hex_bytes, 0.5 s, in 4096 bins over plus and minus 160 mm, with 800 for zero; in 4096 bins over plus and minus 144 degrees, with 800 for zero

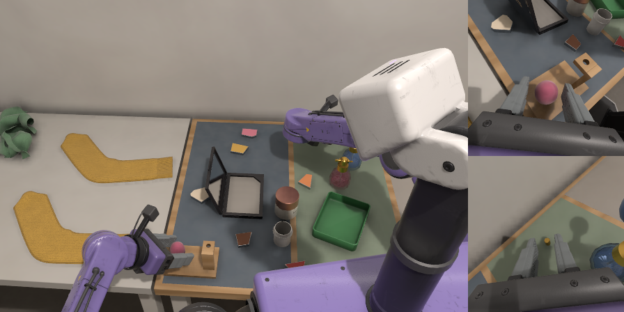R 271 823 966, 56 60 58, 72 0 -69, 30. L -139 833 569, 55 68 49, 66 0 -75, 56. Base. Camera 876, -1 69 73, 100 1 0

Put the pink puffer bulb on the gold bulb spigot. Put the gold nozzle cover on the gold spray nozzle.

7A37FF98E800800800AEE800800800800800800682800800800
